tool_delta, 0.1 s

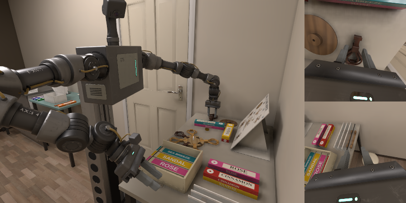R -1 373 405, 76 64 -15, -19 0 -98, 36. L 476 535 1281, 0 100 0, -83 0 55, 42. Base. Camera 1423, -1 30 95, 100 4 0

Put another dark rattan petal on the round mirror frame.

R500500500 L500500515500500500474
